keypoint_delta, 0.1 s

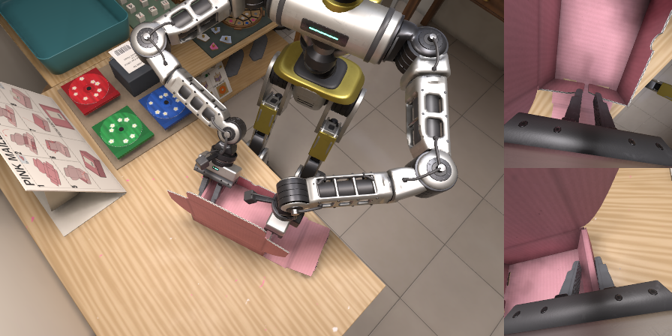R -63 878 322, -31 74 -60, -89 1 46, 27. L 126 852 252, -1 100 1, 46 0 89, 22. Base. Camera 920, 6 90 43, 100 -7 0

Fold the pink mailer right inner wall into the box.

R493501501489502508509501498 L501512500504499504500500496 B500500500
